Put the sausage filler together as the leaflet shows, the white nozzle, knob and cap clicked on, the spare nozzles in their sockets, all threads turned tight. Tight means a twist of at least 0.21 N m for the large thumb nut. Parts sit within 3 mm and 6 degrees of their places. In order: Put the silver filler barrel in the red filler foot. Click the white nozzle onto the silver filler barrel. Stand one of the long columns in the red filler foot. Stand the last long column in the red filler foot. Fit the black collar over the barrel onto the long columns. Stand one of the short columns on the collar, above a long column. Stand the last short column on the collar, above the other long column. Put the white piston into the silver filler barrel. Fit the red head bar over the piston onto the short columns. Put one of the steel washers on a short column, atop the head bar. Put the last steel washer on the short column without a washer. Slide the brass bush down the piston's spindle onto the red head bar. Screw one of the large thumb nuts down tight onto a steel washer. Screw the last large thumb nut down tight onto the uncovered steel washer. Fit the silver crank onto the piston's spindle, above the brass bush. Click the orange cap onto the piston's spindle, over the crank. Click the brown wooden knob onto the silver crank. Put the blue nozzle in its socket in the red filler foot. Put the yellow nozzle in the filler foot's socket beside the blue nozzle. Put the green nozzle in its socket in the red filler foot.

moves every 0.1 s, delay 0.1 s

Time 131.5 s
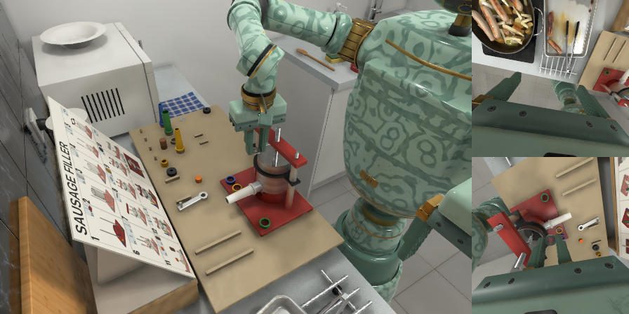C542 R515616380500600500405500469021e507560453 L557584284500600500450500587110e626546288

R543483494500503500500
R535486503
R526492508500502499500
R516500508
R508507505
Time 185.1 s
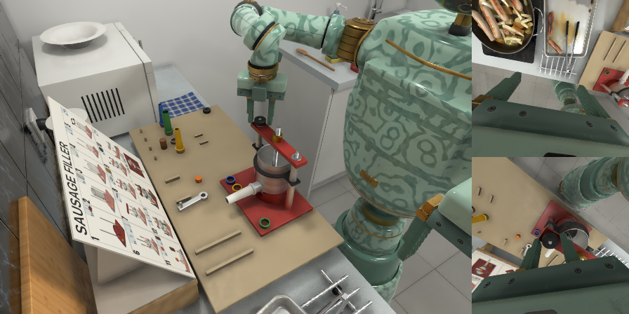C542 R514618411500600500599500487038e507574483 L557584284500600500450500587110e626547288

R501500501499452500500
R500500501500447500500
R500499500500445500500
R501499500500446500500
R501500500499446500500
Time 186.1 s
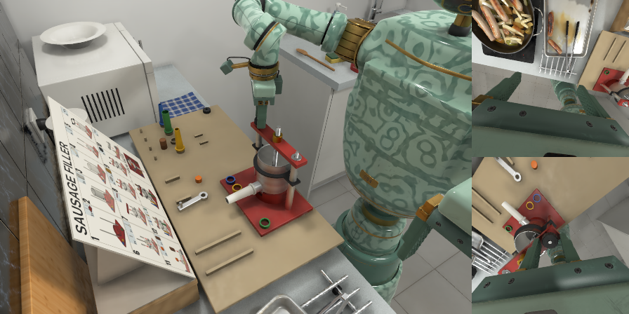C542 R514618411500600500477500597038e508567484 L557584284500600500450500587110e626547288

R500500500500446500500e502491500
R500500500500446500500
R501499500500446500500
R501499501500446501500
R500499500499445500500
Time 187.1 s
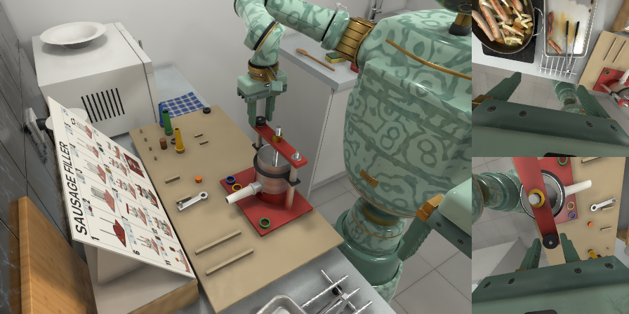C542 R513618411500600500423500437038e510561484 L557584284500600500450500587110e626546288

R500499500500445500500
R501499500500445500500e503492500
R501500501500446500500
R500500501500446500500
R500499500500446500500
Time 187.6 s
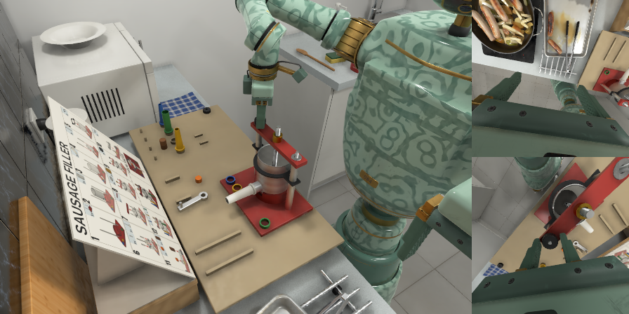C542 R513618411500600500513500401038e511558484 L557584284500600500450500587110e626547288

R500499500500453500500
R501500500500463500462
R501500500500477500500
hold
hold
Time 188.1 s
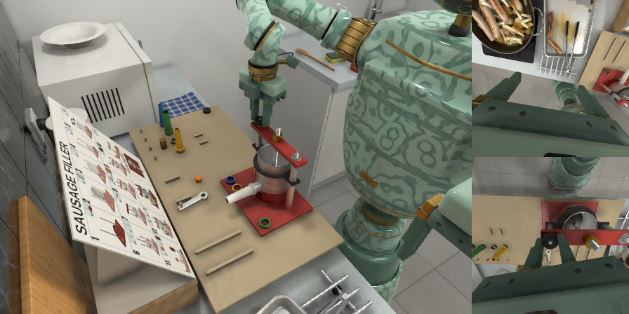C542 R513618411500600500571500430028e511557484 L556584284500600500450500587110e626547288

R501499500500501500500
R501499500500511500500
R501499500500525500500
R501499500500539500500
R500499500500548500500
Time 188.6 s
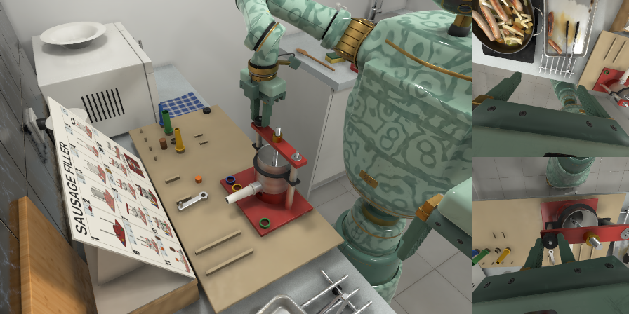C542 R513618411500600500559500419028e511558484 L556584284500600500450500587110e626547288

R500499500500553500500e499502500
R500499500500554500500
R500499500500554500500
R500499500500555500500
R500499500500555500500
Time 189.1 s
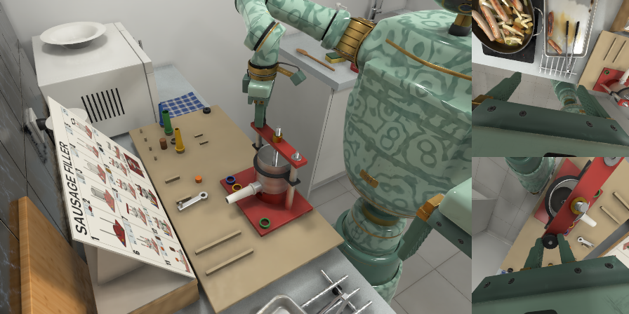C542 R513618411500600500458500409028e510560484 L557584284500600500450500587110e626547288

R501499500500555500500
R501499500500554500500
R501499500500554500500e499503500
R501499500500554500500
R501499500500554500500
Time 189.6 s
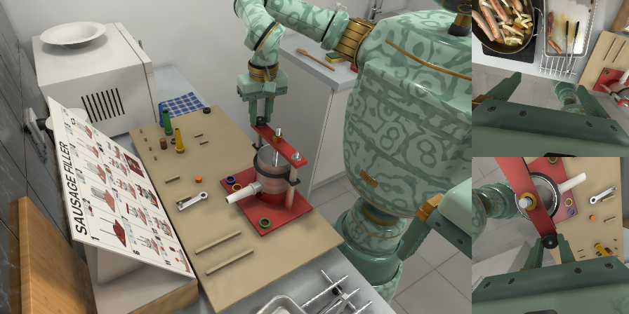C542 R513618411500600500401500488028e509563484 L556584284500600500450500587110e626547288

R501499500500555500500
R501499500500555500500
R501499500500554500500
R501499500500554500500e499503500
R501499500500554500500
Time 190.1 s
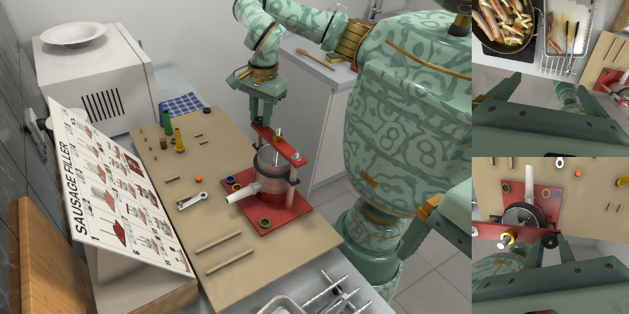C542 R513618411500600500437500578028e508566484 L556584284500600500450500587110e626547288

R501499500500554500500
R501499500500555500500
R501499500500555500500
R501499500499554500500
R501499500499554500500
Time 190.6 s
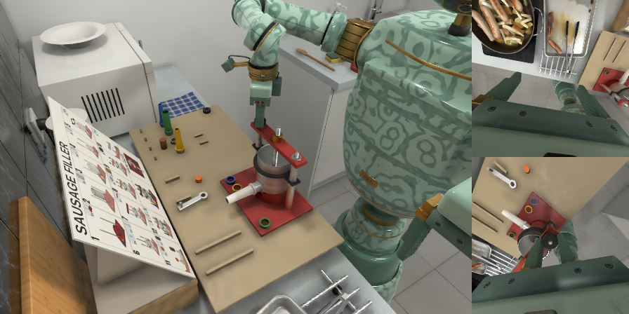C542 R513618411500600500523500597028e508569484 L556584284500600500450500587110e626547288

R501499500500554500500
R501499500500555500500
R501499500500554500500e499505500
R501499500500554500500
R501499500500547500500
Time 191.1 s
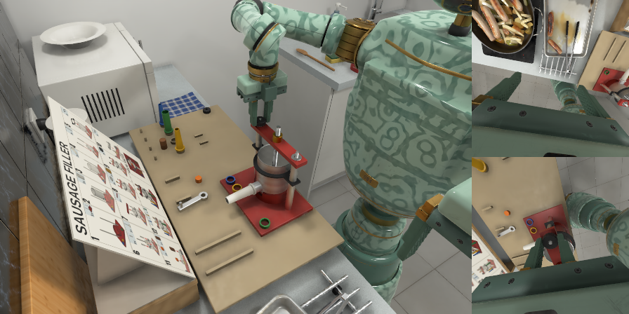C542 R513618411500600500598500522028e507573483 L557584284500600500450500587110e626547288

R501499500500538500500
R501499500500523500500
hold
hold
R500499500500500500510
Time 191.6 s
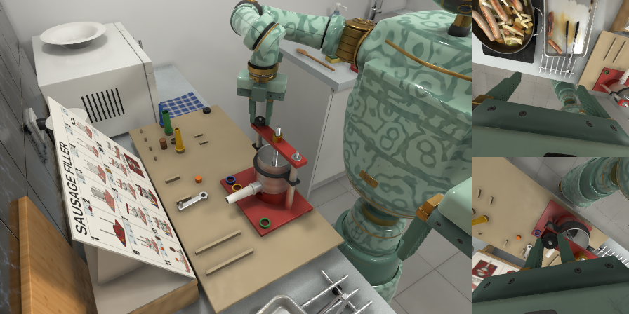C542 R514618411500600500597500476028e506575483 L556584284500600500450500587110e626547288

hold
R501500500500499500500
R501500500500489500500
R501500500500476500500
R500499500500463500500
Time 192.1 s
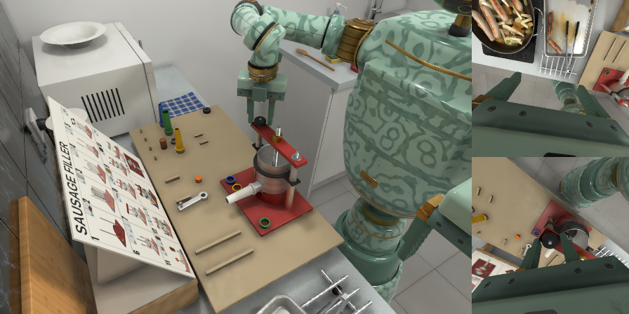C542 R514618411500600500599500487038e506574483 L557584284500600500450500587110e626547288

R500499500500452500500
R501500501500448500500
R501500501499447500500
R500499500499446500500
R500499500500446501500
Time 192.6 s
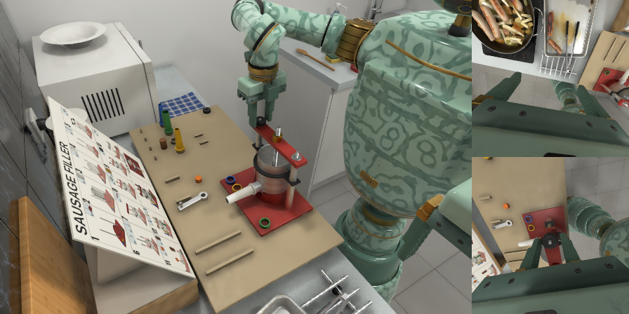C542 R514618411501600500578500562038e507572484 L557584284500600500450500587110e626547288

R501499500500447501500e502490500
R500500500500447500500
R500500501500447500500
R500500501500446500500
R500499500500446500500
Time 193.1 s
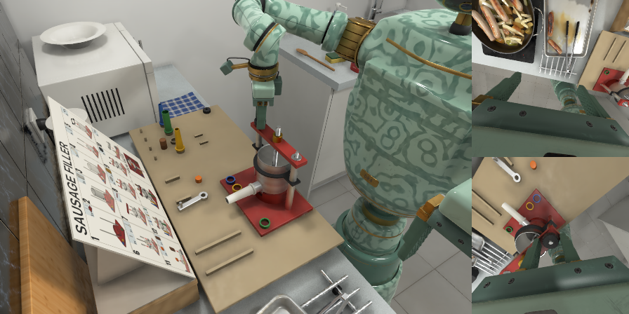C542 R513618411500600500480500598038e508567484 L557584284500600500450500587110e626546288

R501499500500447500500
R501499500500447500500
R501499500499446500500
R500499500499446500500
R500500501500447500500
